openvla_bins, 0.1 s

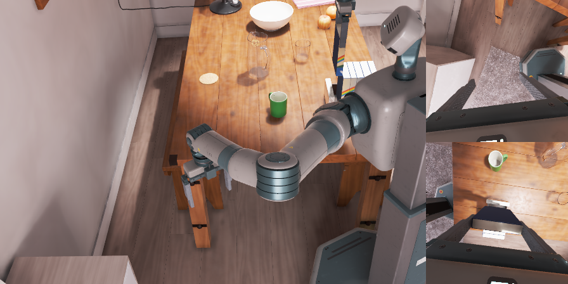R 531 -441 1978, 10 74 67, 6 -68 73, 125. L -10 173 1573, 10 72 69, 89 -38 27, 128. Base. Camera 2169, -9 -74 -67

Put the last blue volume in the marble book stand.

129 131 132 127 128 128 219 128 128 128 128 128 128 255 128 128 128
